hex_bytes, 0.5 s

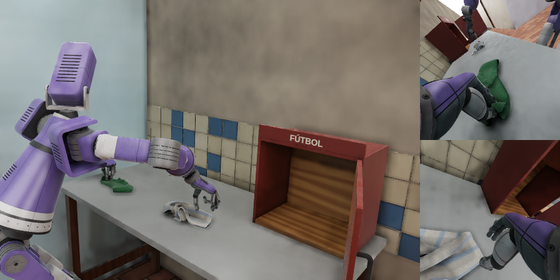R 1 612 1353, -2 100 0, 99 2 15, 47, tips 15 15 125, 23 78 125, 6 78 125, -10 40 66. L -537 679 1834, 4 100 -3, -80 5 60, 0, tips 14 -33 125, 25 -48 125, 6 -49 125, -10 -41 59. Base. Camera 695, 1 23 97, 100 -3 0

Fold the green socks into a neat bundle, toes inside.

8008008008008008008208008008008008008008008008008008008008046A55DC7FA7998E1FFF80080080080080D80480280D8028007EE7E1800800800
